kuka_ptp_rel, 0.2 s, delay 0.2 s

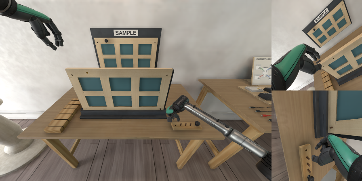R joints 50 43 -53 90 37 -75 -9, 556 -280 816, -4 -56 -83, 77 52 -38, 12, tips 15 28 124, 15 66 126, 6 43 74, -10 41 66, -21 39 59. L joints 88 56 -33 96 63 -92 20, 556 332 1286, 30 0 -95, -95 5 -30, 17, tips 15 -31 124, 24 -63 125, 6 -63 125, -10 -40 66, -21 -39 59. Torso joints 265. Base. Head 0 28. Camera 137 0 1338, 83 0 -56, 0 -100 0

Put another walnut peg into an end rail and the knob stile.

R: PTP_REL {A1 -4.88, A2 3.60, A3 5.49, A4 2.75, A5 1.86, A6 3.91, A7 10.02}
R: GRIP(12.7)
L: GRIP(17.7)
